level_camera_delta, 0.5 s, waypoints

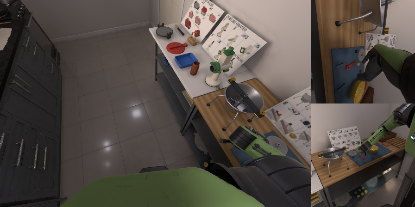R 462 621 122, 48 70 -52, 61 15 77, 26, tips 15 18 124, 15 75 125, 7 44 74, -10 40 66. Base. Camera 1633, 0 85 52, 100 0 0

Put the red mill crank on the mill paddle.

R520502481446462499501t500499500i500500500m500500500r500499500 B500500500
